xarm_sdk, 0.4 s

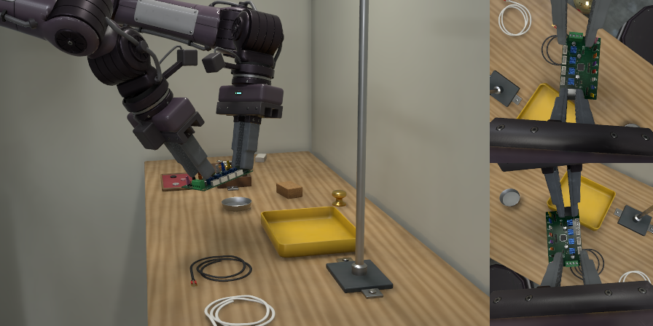R 599 77 148, 20 51 -84, 97 -23 9, 26. L 620 162 143, 3 -27 -96, -97 24 -10, 11. Camera 1192 -616 375, -57 78 -24, 81 58 -3
right.set_servo_cartesian([599.0, 76.9, 147.6, 173.7, -32.5, 80.0])
right.set_gripper_position(199)
left.set_servo_cartesian([619.6, 162.1, 142.9, -174.3, -14.9, -105.4])
left.set_gripper_position(84)

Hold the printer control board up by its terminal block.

right.set_servo_cartesian([600.2, 78.0, 134.5, 173.8, -32.5, 79.9])
left.set_servo_cartesian([619.3, 161.7, 143.2, -174.3, -15.0, -105.4])
left.set_gripper_position(1)
